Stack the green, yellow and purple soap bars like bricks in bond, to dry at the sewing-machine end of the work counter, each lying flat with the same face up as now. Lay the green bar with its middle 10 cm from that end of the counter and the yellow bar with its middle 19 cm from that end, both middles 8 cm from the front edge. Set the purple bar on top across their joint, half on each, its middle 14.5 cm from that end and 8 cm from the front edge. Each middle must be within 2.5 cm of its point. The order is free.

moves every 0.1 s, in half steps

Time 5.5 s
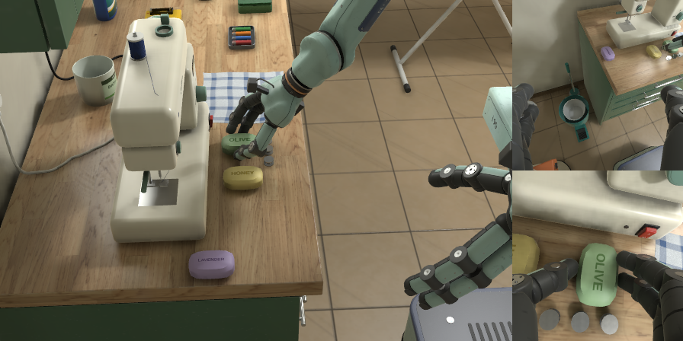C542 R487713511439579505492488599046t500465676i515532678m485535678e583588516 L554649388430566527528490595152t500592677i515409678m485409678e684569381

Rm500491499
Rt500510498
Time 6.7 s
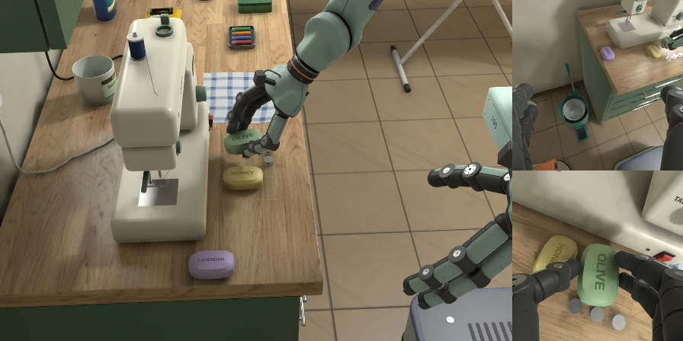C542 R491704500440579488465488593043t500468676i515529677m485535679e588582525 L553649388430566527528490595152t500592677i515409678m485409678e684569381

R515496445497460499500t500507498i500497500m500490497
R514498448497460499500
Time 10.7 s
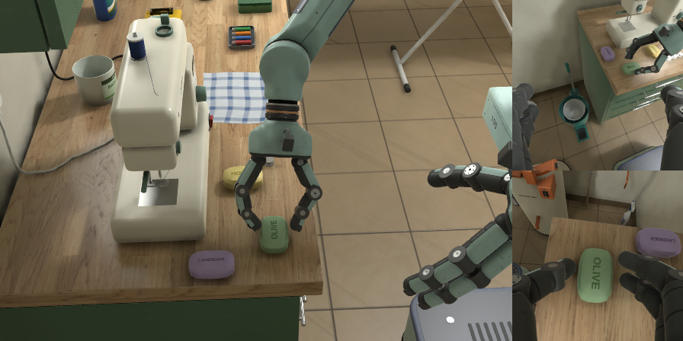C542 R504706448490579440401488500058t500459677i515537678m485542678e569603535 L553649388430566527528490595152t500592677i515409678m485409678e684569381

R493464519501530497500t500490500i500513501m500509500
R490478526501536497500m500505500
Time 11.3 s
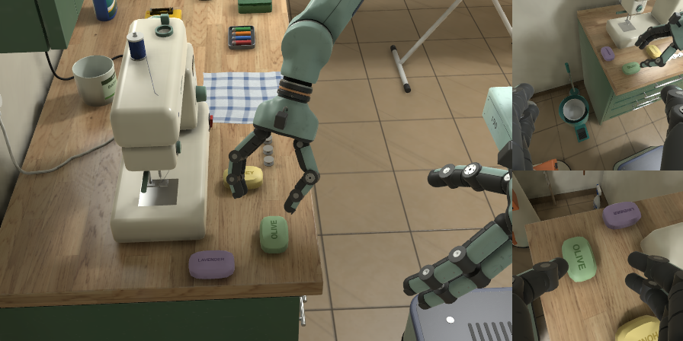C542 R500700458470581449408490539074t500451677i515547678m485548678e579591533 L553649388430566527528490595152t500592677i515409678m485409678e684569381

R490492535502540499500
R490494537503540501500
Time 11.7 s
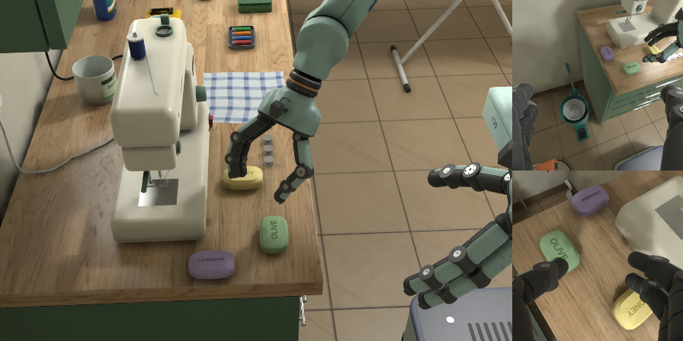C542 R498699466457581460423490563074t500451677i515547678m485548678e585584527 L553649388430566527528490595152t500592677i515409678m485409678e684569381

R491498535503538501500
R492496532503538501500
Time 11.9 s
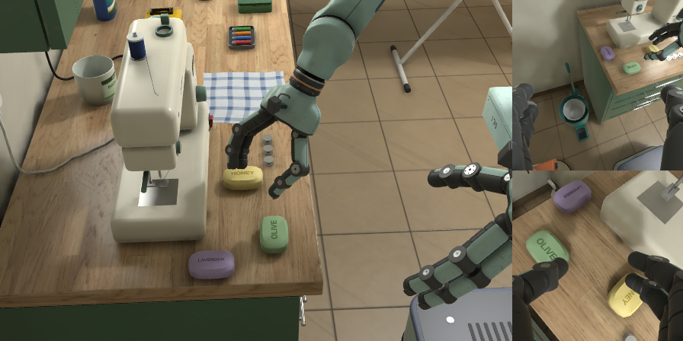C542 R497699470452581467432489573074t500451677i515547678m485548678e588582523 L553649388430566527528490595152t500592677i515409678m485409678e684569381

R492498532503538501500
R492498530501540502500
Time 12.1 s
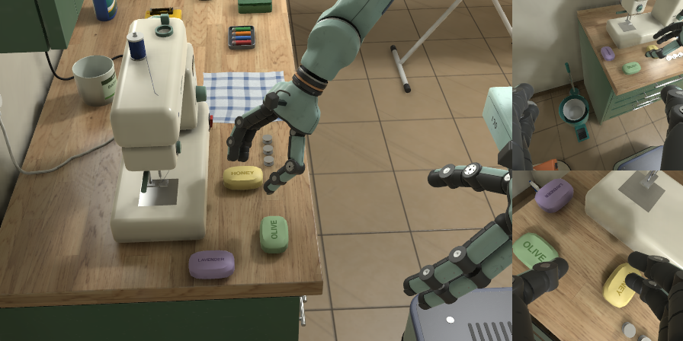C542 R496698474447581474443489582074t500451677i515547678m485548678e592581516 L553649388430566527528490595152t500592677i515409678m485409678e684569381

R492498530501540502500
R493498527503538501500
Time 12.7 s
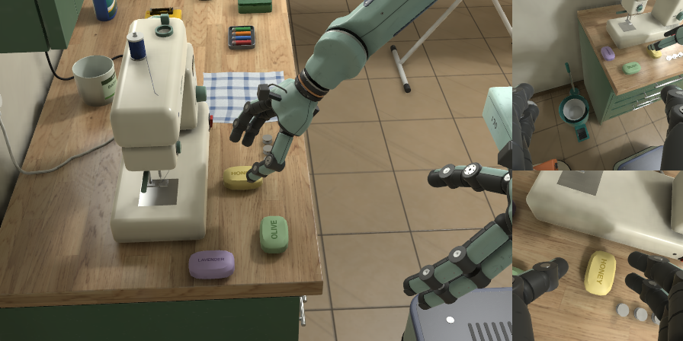C542 R493698483440580498482489598074t500451677i515547678m485548678e602584489 L553649388430566527528490595152t500592677i515409678m485409678e684569381

R493512519501526502500
R495512513501516502500
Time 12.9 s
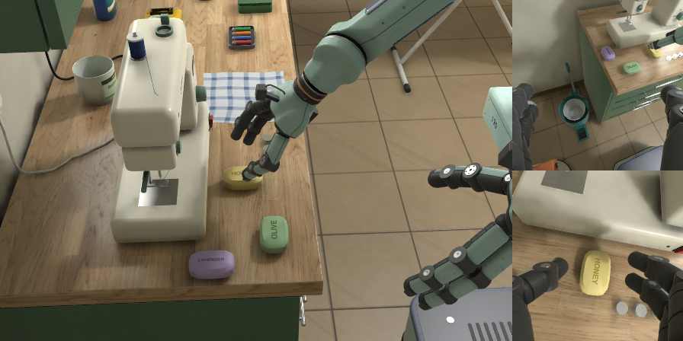C542 R492699485439579503491489599074t500451677i515547678m485548678e603588482 L553649388430566527528490595152t500592677i515409678m485409678e684569381

R499508507
hold
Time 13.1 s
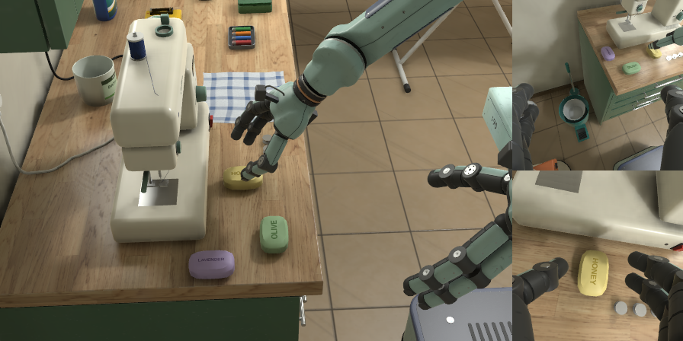C542 R492700485439579504492488599074t500451677i515547678m485548678e603589480 L553649388430566527528490595152t500592677i515409678m485409678e684569381

hold
hold
R496514500t500502500i500498500m500498500
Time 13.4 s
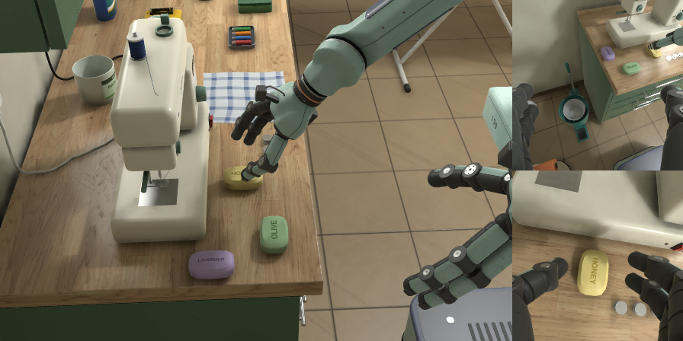C542 R492700485439579504492488599074t500451677i515547678m485548678e603589480 L553649388430566527528490595152t500592677i515409678m485409678e684569381

R491530500t500505500i500495500m500495500
R489542500t500509500i500491500m500491500
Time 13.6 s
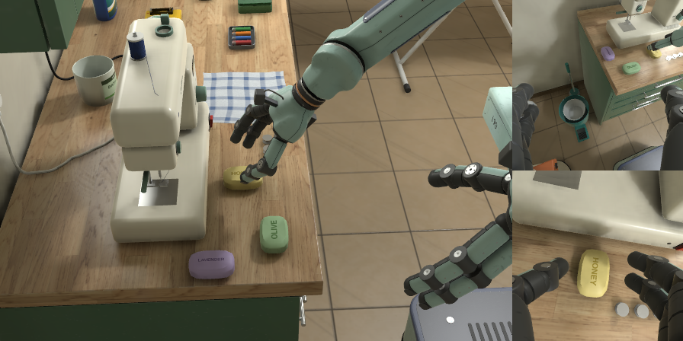C542 R491703485439579505492488599071t500453677i515546678m485547679e601590480 L554649388430566527528490595152t500592677i515409678m485409678e684569381

R491546500t500511500i500489500m500489500
R493540499t500512500i500488500m500488500
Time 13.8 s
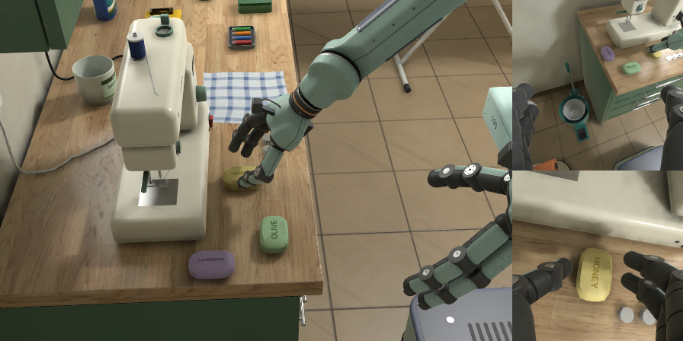C542 R490708485439579505492488599059t500459677i515540678m485541679e598593480 L553649388430566527528490595152t500592677i515409678m485409678e684569381

R494534501t500501500i500498500m500498500
R496524502t500505499i500496499m500496499
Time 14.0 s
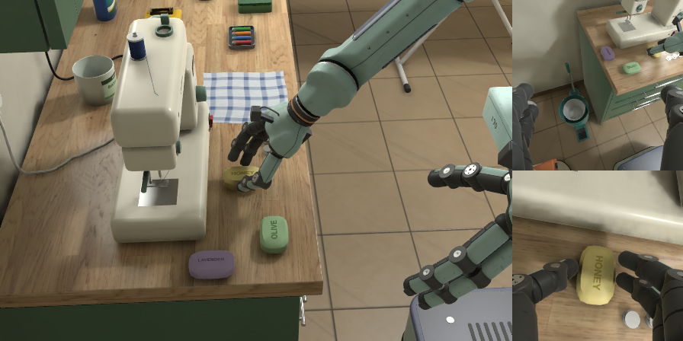C542 R489711485439579505492488599048t500464677i515535679m485535679e595594481 L553649388430566527528490595152t500592677i515409678m485409678e684569381

R498516501t500501500i500497500m500497500
R500508500i500497499m500497499
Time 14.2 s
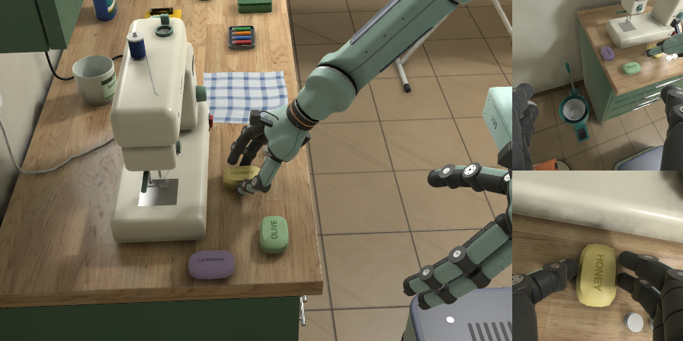C542 R489713485439579505492488599048t500465676i515534678m485535678e594595482 L553649388430566527528490595152t500592677i515409678m485409678e684569381

Rt500504499i500496499m500495499
Rt500508498i500494498m500493498
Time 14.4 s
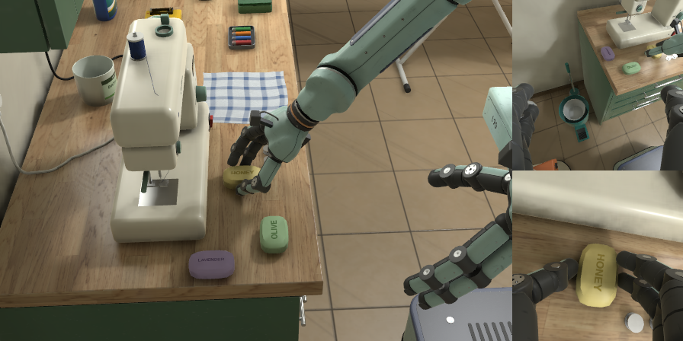C542 R489713485439579505492488599046t500465676i515532677m485535678e594595482 L553649388430566527528490595152t500592677i515409678m485409678e684569381

Rt500509498m500492499
Rt500509498i500494499m500491498
Rt500509498
Rm500490498
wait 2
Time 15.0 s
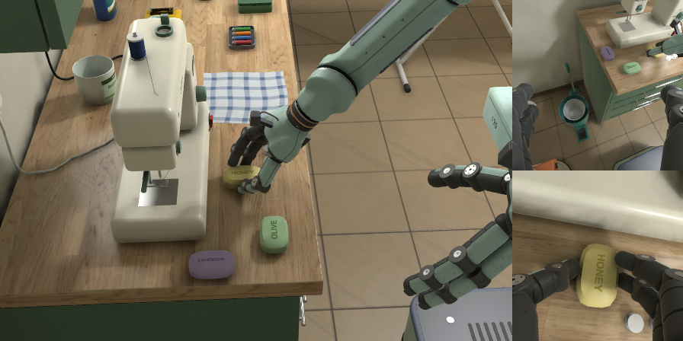C542 R489713485439579505492488599044t500466676i515530677m485535678e594595482 L553649388430566527528490595152t500592677i515409678m485409678e684569381

R500486500
R502472499500498500500
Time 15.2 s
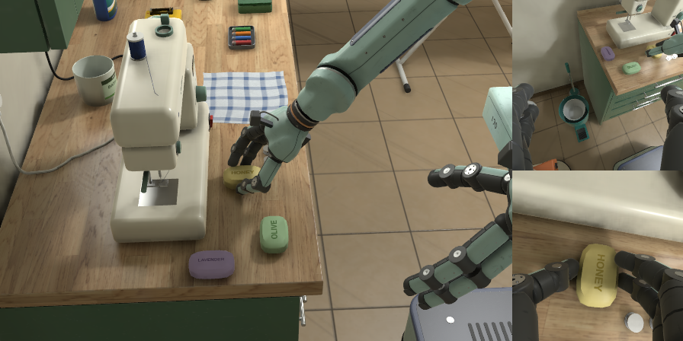C542 R489713485439579505492488599044t500466676i515530677m485534678e594595482 L553649388430566527528490595152t500592677i515409678m485409678e684569381

R504466498500486500500
R507472497500474500500
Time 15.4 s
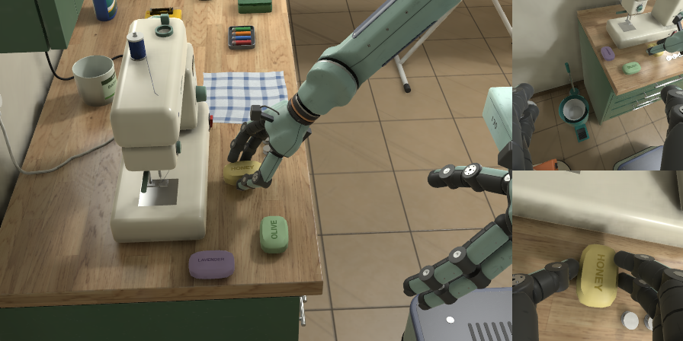C542 R490709485439579502488488598043t500466676i515529677m485534678e595592484 L554649388430566527528490595152t500592677i515409678m485409678e684569381

R506478495498466501500
R509484491498464501500
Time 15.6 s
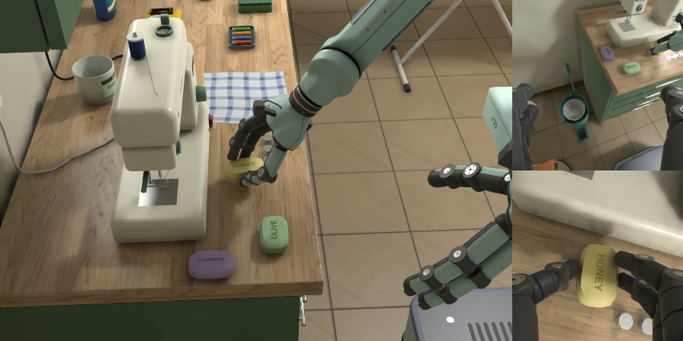C542 R490707484439579495476488596043t500466676i515529677m485534678e593587496 L553649388430566527528490595152t500592677i515409678m485409678e684569381

R512484488498462501500
R515488484498462501500
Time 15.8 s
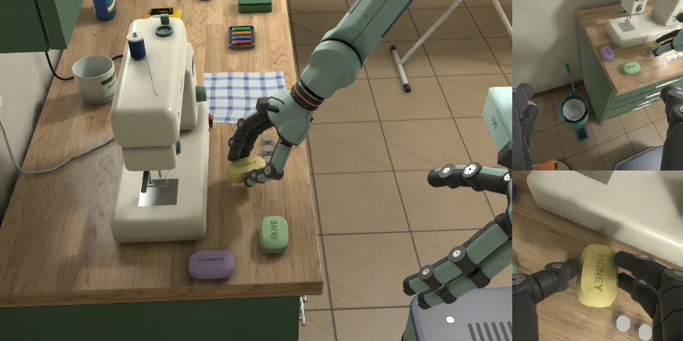C542 R491706483440579489467488594043t500466676i515529677m485534678e590584508 L553649388430566528528490595152t500592677i515409678m485409678e684569381

R511490486500462500500
R512494488500460500500
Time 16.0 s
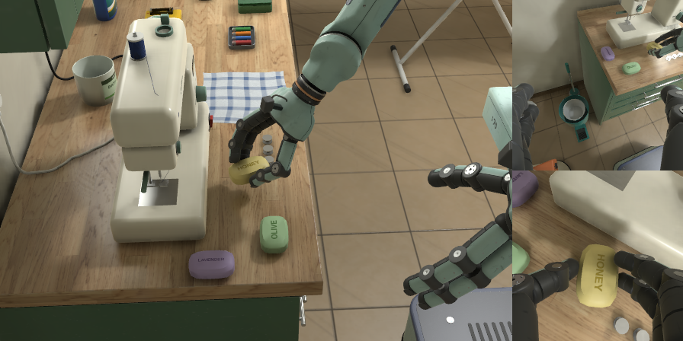C542 R493705481442579479451487586043t500466676i515529677m485534678e588583517 L553649388430566527528490595152t500592677i515409678m485409678e684569381

R512496488497460499500
R511496491497462499500
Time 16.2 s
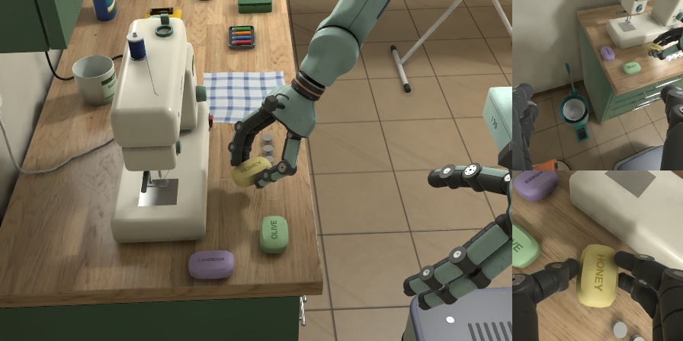C542 R494704479444579473442487581043t500466676i515529677m485534678e586584527 L553649388430566528528490595152t500592677i515409678m485409678e684569381

R509498491499462498500
R508498490500462500500
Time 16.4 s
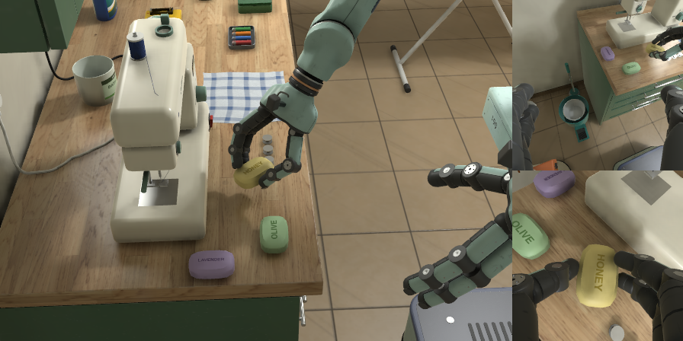C542 R495704478450579464429487570043t500466676i515529677m485534678e584586535 L553649388430566527528490595152t500592677i515409678m485409678e684569381

R509500491500462500500
R509500491497462499500
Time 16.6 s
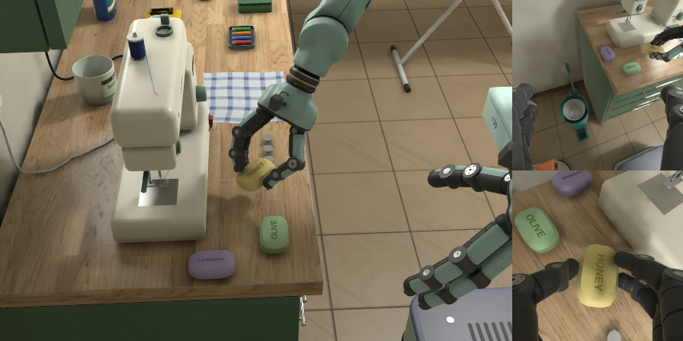C542 R496704477455579458420487559043t500466676i515529677m485534678e582588542 L553649388430566527528490595152t500592677i515409678m485409678e684569381

R511500491499462498500
R511500491500462500500
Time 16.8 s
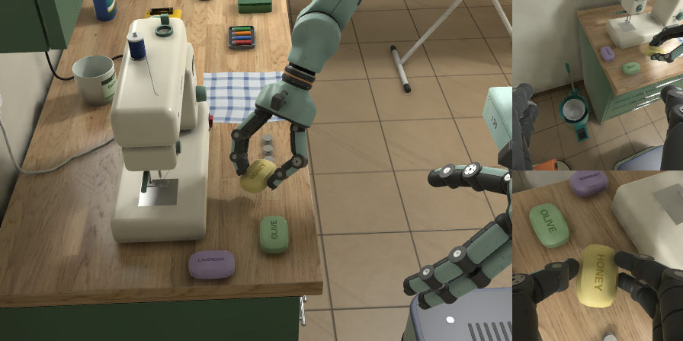C542 R498704476462579452413487548043t500466676i515529677m485534678e580591548 L553649388430566527528490595152t500592677i515409678m485409678e684569381

R512500488500462500500
R512500488499462498500
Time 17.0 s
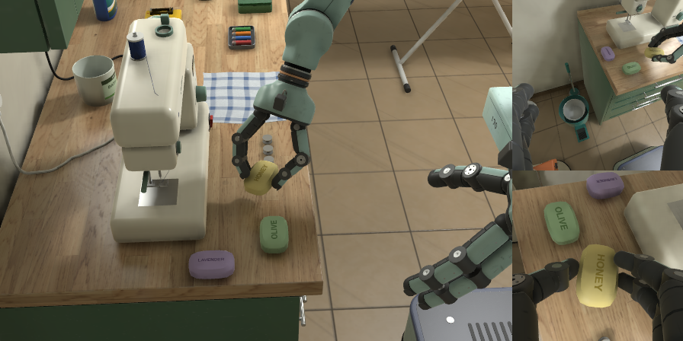C542 R499704474469579447407487535043t500466676i515529677m485534678e578594552 L553649388430566527528490595152t500592677i515409678m485409678e684569381

R512502488499462498500
R512504488499462498500
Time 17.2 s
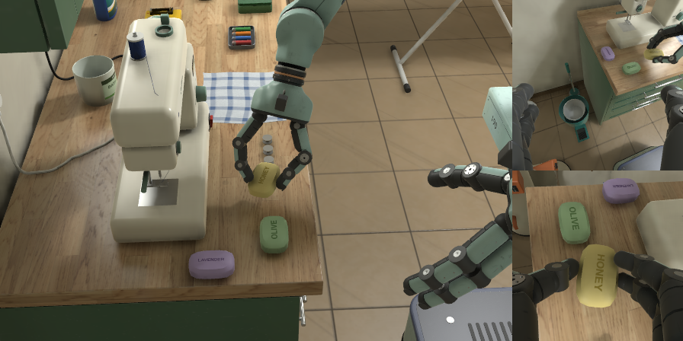C542 R501704473477579444403487522043t500466676i515529677m485534678e576598555 L553649388430566527528490595152t500592677i515409678m485409678e684569381

R512506488499464498500
R510508489500464500500
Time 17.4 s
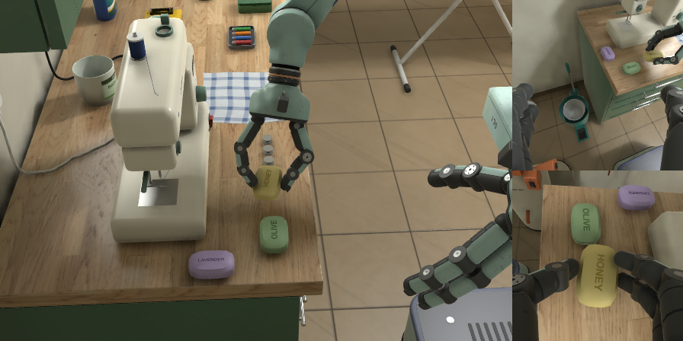C542 R502704472483579441401488511043t500466676i515529677m485534678e574602556 L553649388430566527528490595152t500592677i515409678m485409678e684569381

R507514492500472500500
R505516496499480498500
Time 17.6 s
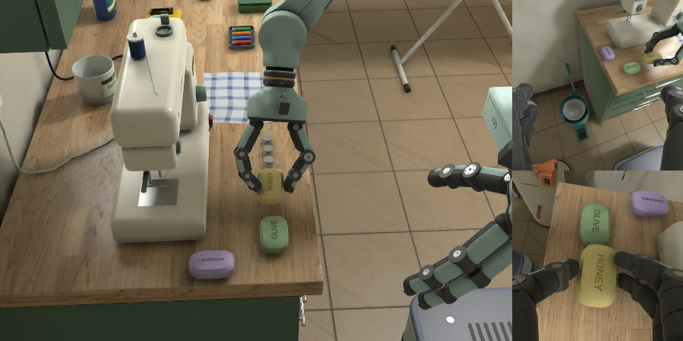C542 R503706471492579440401487497043t500466676i515529677m485534678e571605557 L553649388430566527528490595152t500592677i515409678m485409678e684569381

R503510497
hold
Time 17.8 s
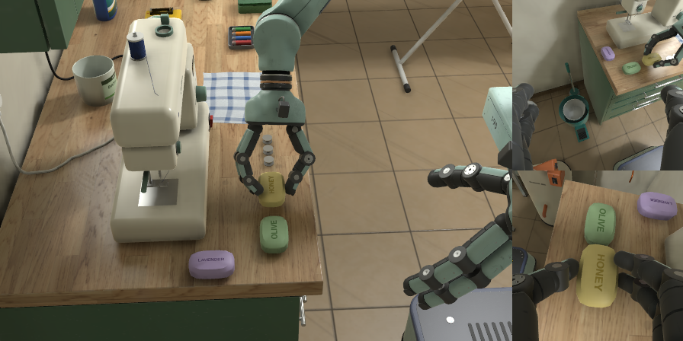C542 R504707470495579439401488493043t500466676i515529677m485534678e570607557 L553649388430566527528490595152t500592677i515409678m485409678e684569381

R500500500
hold
hold
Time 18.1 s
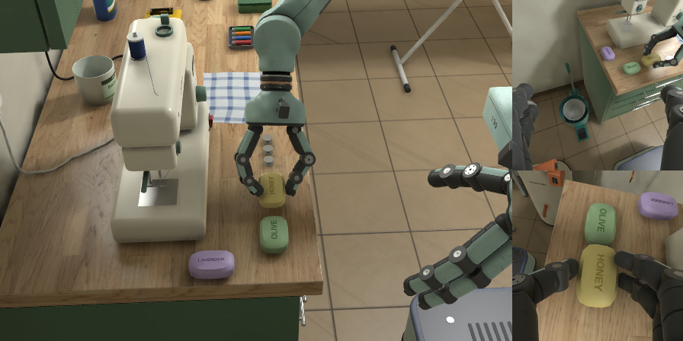C542 R504707470495579439401488493043t500466676i515529677m485534678e570607557 L553649388430566527528490595152t500592677i515409678m485409678e684569381

R500516500
R500530500
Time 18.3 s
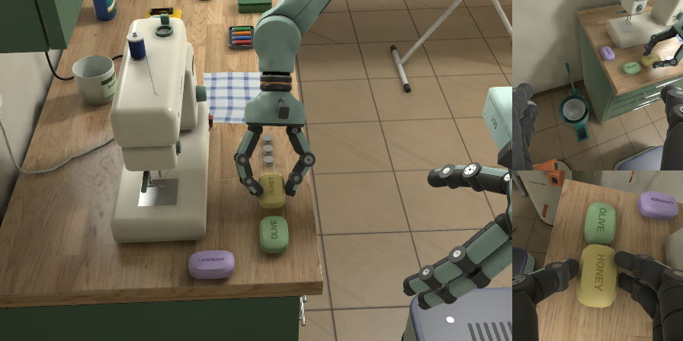C542 R504708470495579439401488493043t500466676i515529677m485534678e570608557 L553649388430566527528490595152t500592677i515409678m485409678e684569381

R500532500
R500522500
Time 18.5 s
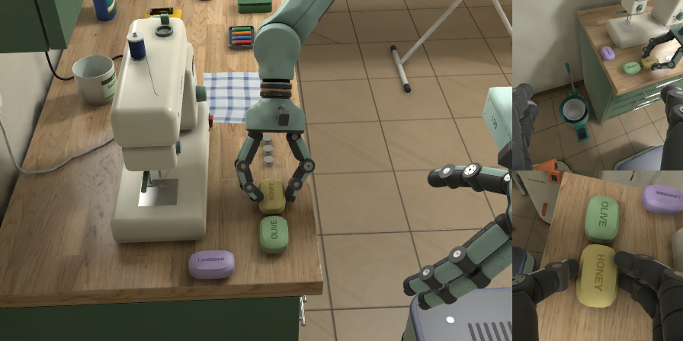C542 R504712470495579439401488493043t500466676i515529677m485534678e568610557 L553649388430566527528490595152t500592677i515409678m485409678e684569381

R500510500
hold
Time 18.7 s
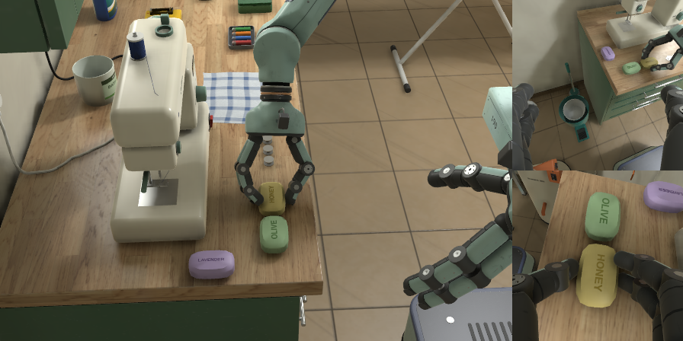C542 R504713470495579439401488493043t500466676i515529677m485534678e568611557 L553649388430566527528490595152t500592677i515409678m485409678e684569381

hold
Rt500507499i500498500m500493499 L492506506t500498500i500502500m500502500
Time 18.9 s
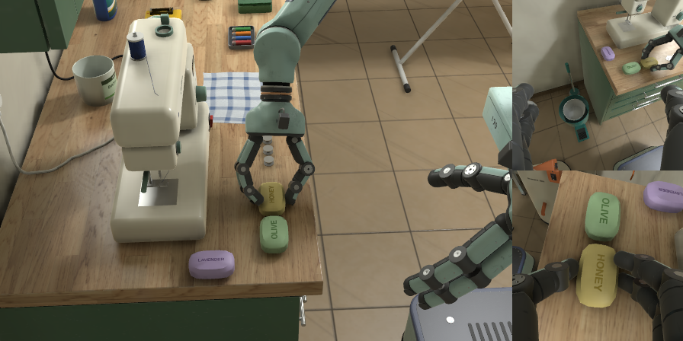C542 R504713470495579439401488493043t500466676i515529677m485534678e568611557 L553649388430566527528490595152t500592677i515409678m485409678e684569381

R500500500t500502500i500499500m500498500 L482510513t500495500i500505500m500505500
Rt500499500i500501500m500501500 L473514519499500498500t500492500i500508500m500508500
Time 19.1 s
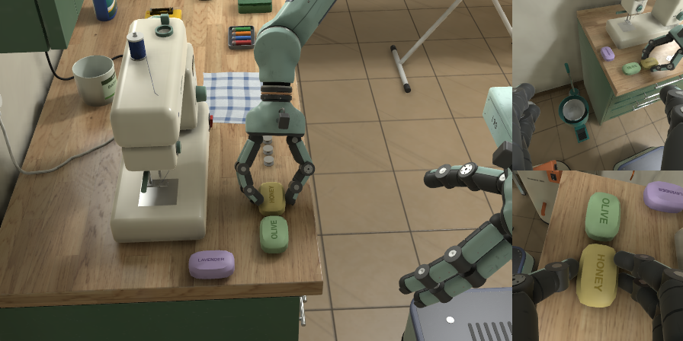C542 R504713470495579439401488493044t500466676i515529677m485535678e568611557 L552650389430566528528490595152t500590677i515412678m485412678e681569380

R500498500 L467518519t500490500i500510500m500510500
R500486500t500499500i500501500m500501500 L459522525498498496500t500489500i500511500m500511500
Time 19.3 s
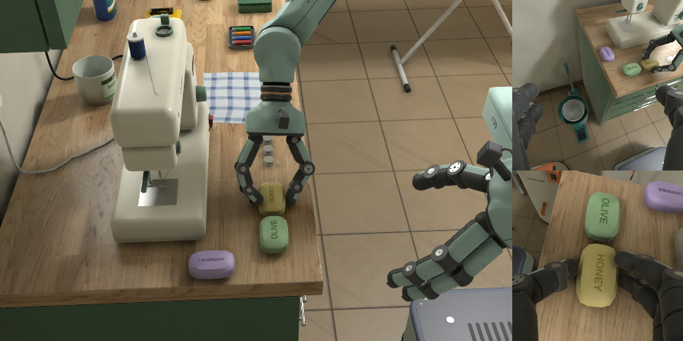C542 R504713470495579439401488493046t500465677i515530677m485536678e568611557 L548652391431567527528491595144t500584677i515418678m485418678e677568380

R501470502i500501500m500501500 L452526530498498495500t500491500i500511500m500511500
R500448511t500497500i500503500m500503500 L446528535498498495500t500493500i500511500m500511500
